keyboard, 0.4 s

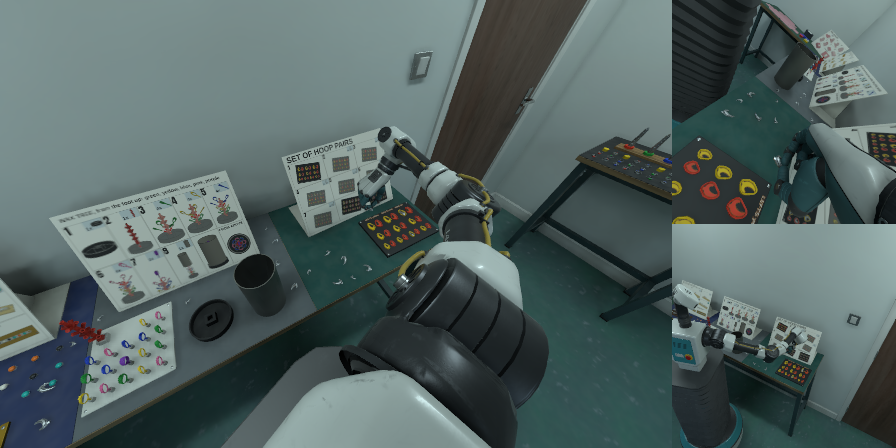R 121 544 579, 0 100 0, -86 0 -52, 0, tips 18 38 106, 19 53 108, 6 44 68, -10 42 60, -21 40 54. Base. Head -48 47. Camera 663, 0 74 68, 100 0 0

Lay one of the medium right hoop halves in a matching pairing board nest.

> d54 f58 s10 q8
